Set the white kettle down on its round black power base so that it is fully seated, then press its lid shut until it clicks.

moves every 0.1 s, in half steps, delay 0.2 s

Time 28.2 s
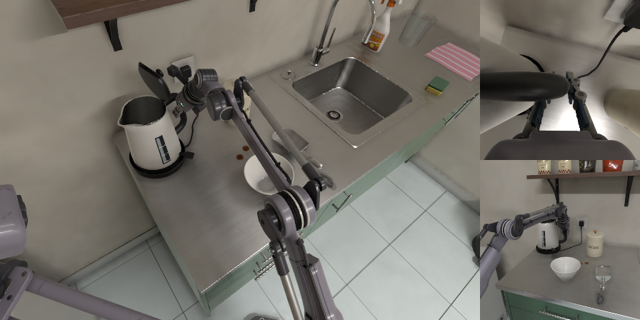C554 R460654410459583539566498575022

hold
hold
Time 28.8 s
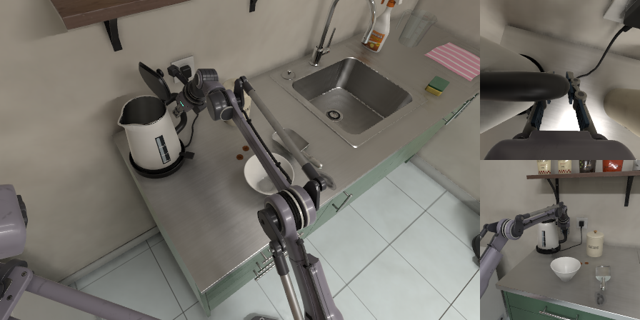C554 R460654410459583538566498575022

hold
hold
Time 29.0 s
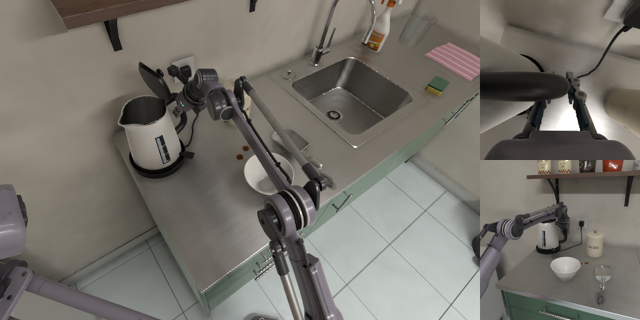C554 R460654410459583538566498575022

R500500500500500500527
hold
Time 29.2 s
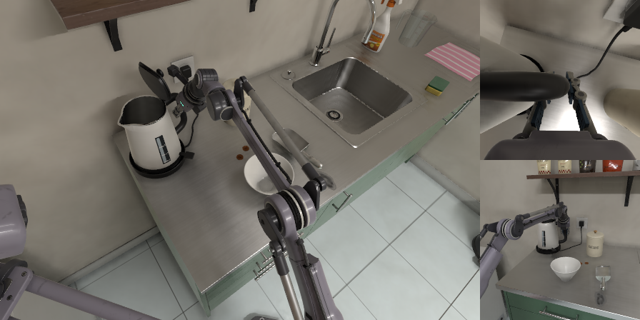C554 R460654410459583539566498575022

hold
hold
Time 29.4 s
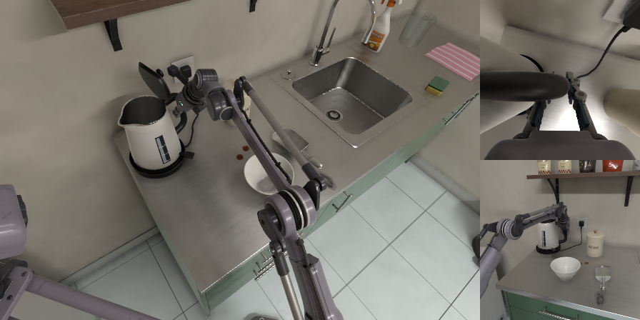C554 R460654410460583540567497575023

hold
hold
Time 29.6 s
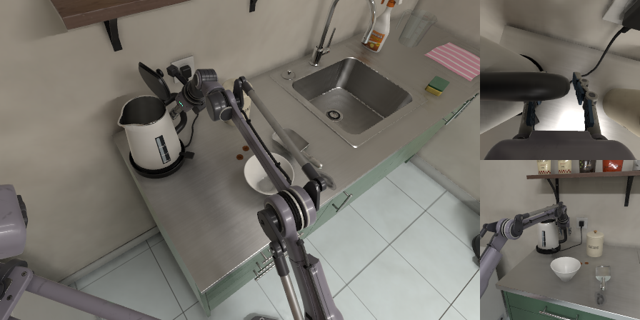C554 R460654410460583539566497575048

hold
hold
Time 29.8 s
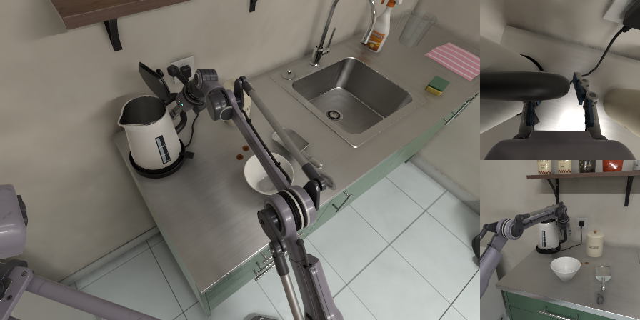C554 R460654410459583539566498575050

R507490492501500497500
R516476483
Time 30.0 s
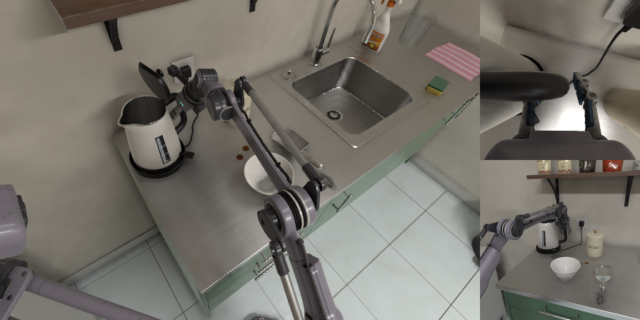C554 R460654410459583539566498575050

R528452472
R539432467500500500490
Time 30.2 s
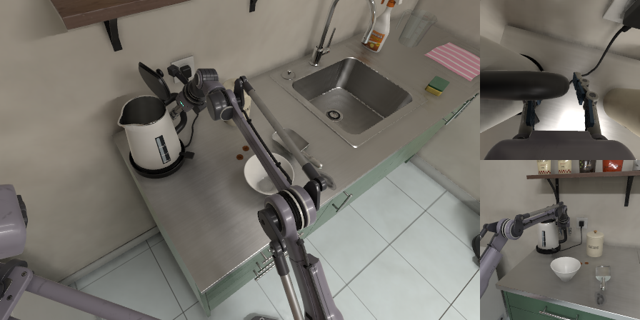C554 R461654410460583539566497575050

R539416467504500503500
R530408471506498508466
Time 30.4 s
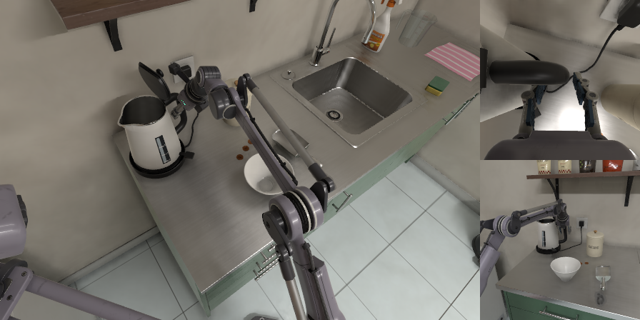C554 R463649407460583539566497575050

R513402478509498518500
R496400484512498523471
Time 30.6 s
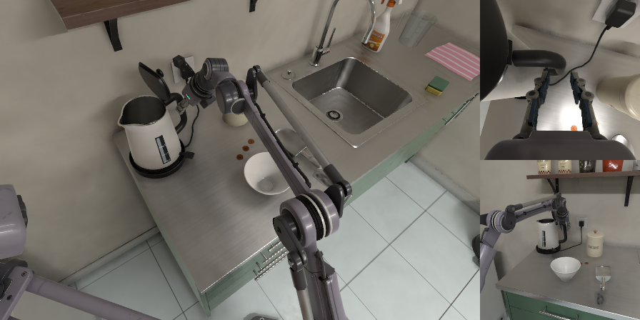C554 R468640403460582540566497575040

R476420474512498519500
R459446460508498512500
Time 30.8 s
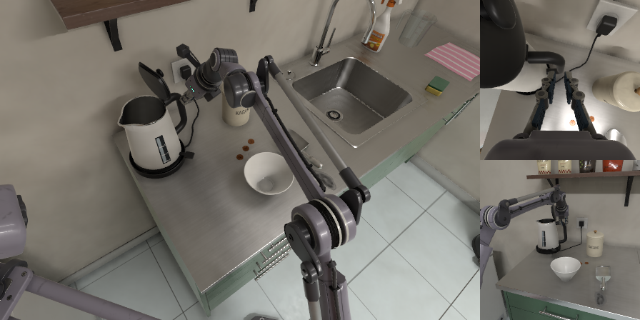C554 R469632401456580541566497575017

R449472449
R450490447502500504500
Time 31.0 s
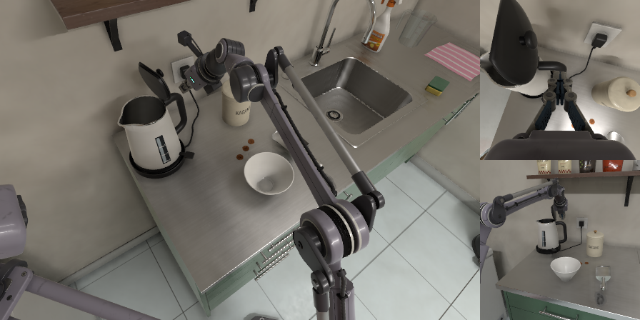C554 R467620398449573545566500576000

R453500448
R458504452
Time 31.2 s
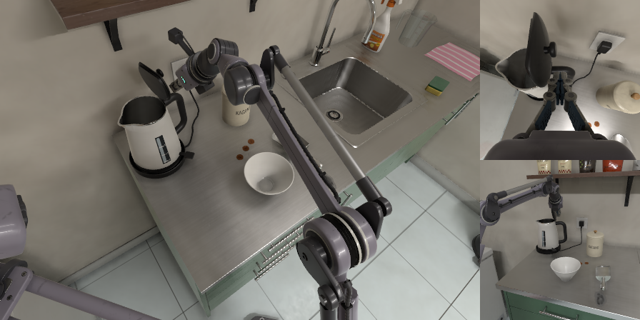C554 R463617394447571546565500576000

R459510456
R462514457
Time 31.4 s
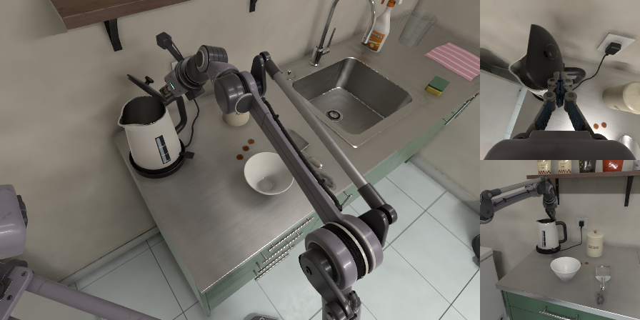C554 R458617389446571546565500576000

R470522464
R478528475
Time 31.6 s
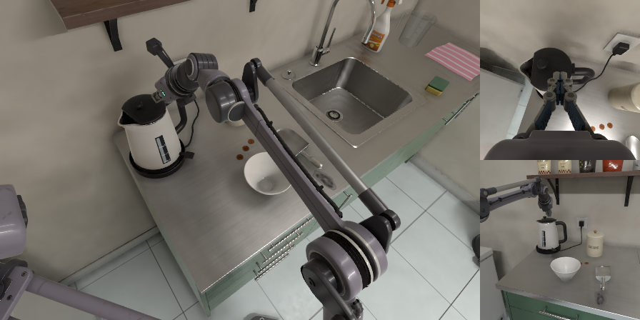C554 R453617382446571546565500576000

R486528487
R495524494
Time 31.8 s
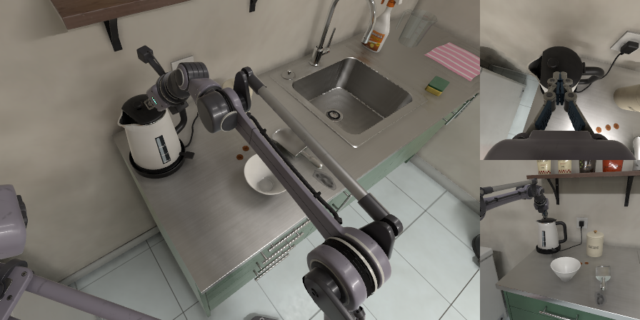C554 R450619379446571546565500576000

R499520498
R500518500
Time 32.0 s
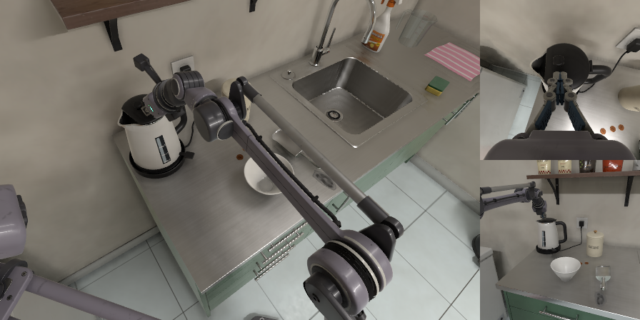C554 R447623377446570546565500576000

R500514500
hold
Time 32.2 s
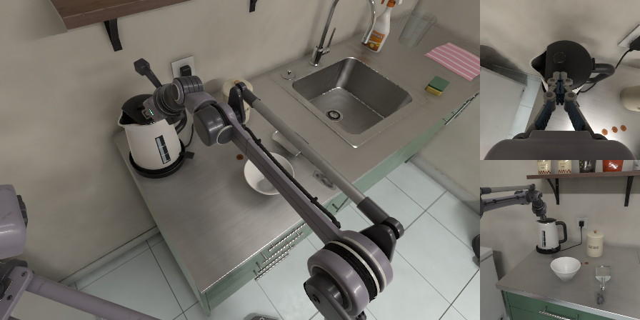C554 R447625376446570546565500576000

hold
R507496492
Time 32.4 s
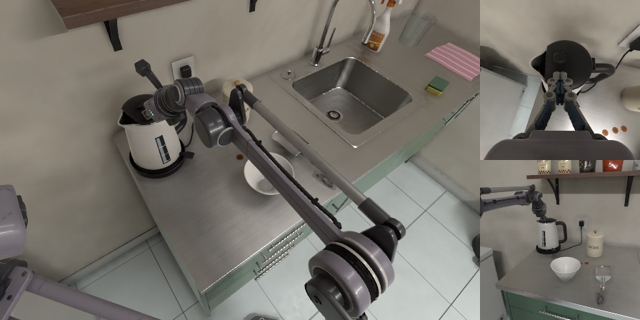C554 R447625376446570547565500576000

R515480481498500496524
R534466460
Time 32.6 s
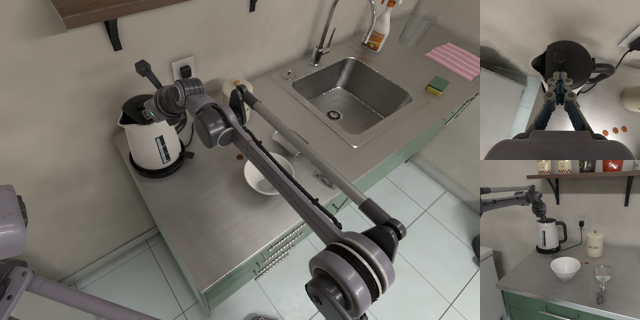C554 R447625376446570547565500576000

R550464439500500500540
R559470427498500501540
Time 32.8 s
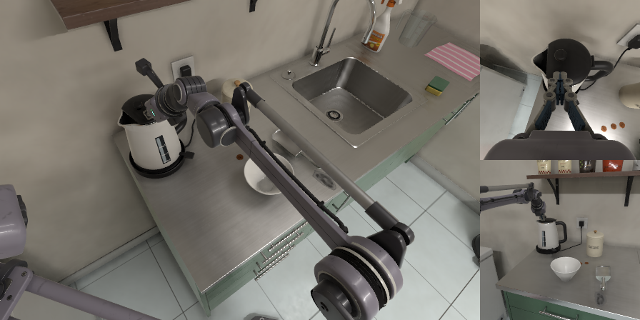C554 R450622374447571546565500576002

R557478428498500501540
R545486443500500500528
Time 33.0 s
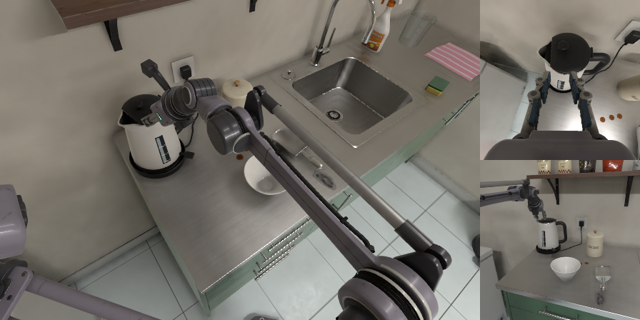C554 R456618366446570546565500576049

R530490462
R515496481
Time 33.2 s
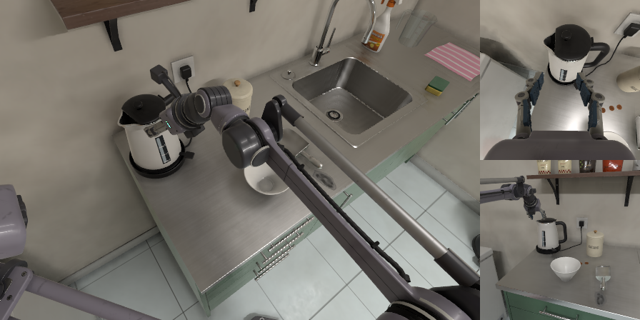C554 R461616358446570546565500576073

hold
R500500500
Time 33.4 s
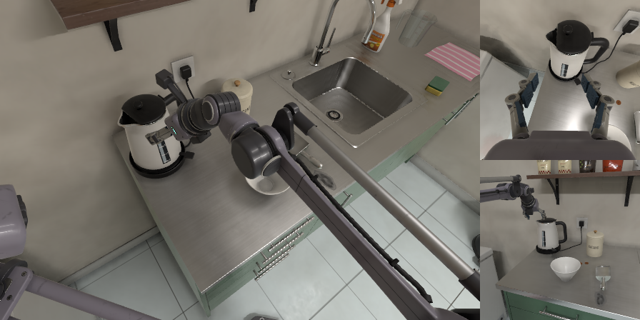C554 R464615355446570546565500576079

hold
hold
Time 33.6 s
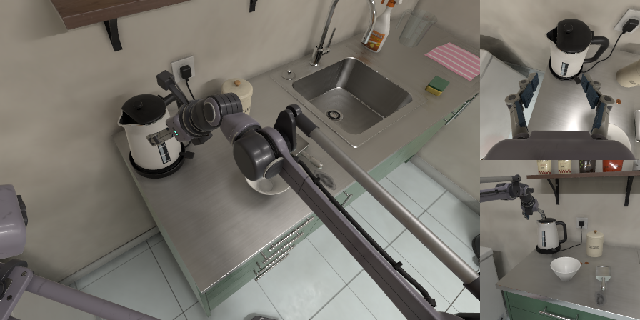C554 R464615355446570546565500576079

hold
hold
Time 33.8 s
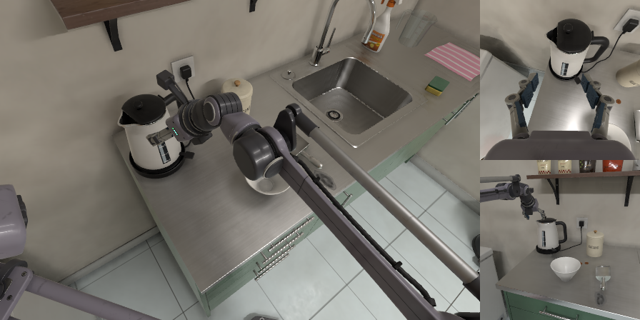C554 R464615355446571546565500576079

hold
hold
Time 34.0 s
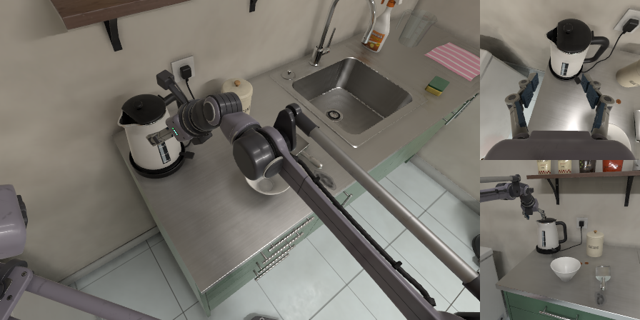C554 R464615355446571546565500576079

hold
hold
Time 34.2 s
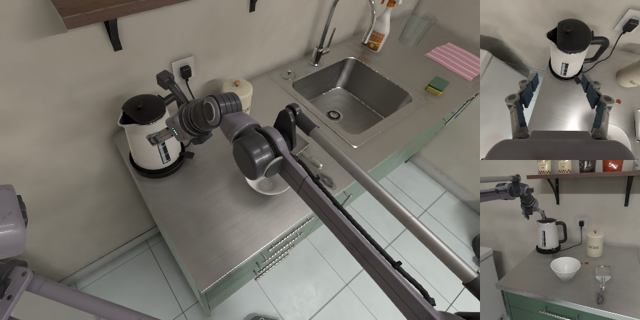C554 R464615355446571546565500576079

done
